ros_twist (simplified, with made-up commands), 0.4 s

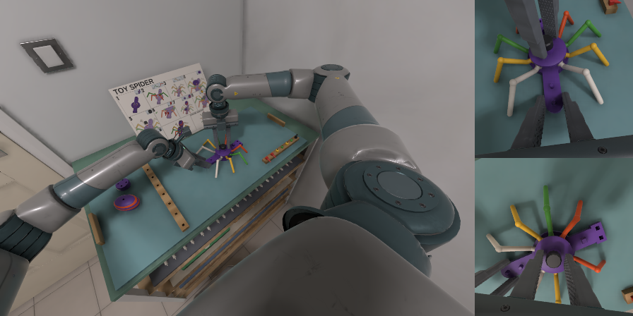R 559 -331 867, 0 0 -100, -48 -88 1, 36. L 553 -230 833, 3 -57 -82, -100 -6 0, 29. Base. Head -39 49. Camera 116 -52 1388, 51 -41 -76, -63 -78 0

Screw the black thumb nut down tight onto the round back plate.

right_twist: {linear: {x: 0.001, y: -0.001, z: -0.001}, angular: {x: 0.00, y: 0.00, z: 2.06}}
right_gripper: {position: 0.036}
left_twist: {linear: {x: 0.000, y: 0.000, z: 0.000}, angular: {x: 0.00, y: 0.00, z: 0.00}}
left_gripper: {position: 0.019}
cmd_vel: {linear: {x: 0.000, y: 0.000}, angular: {z: 0.000}}
head: {pan: 0.00, tilt: 0.00}
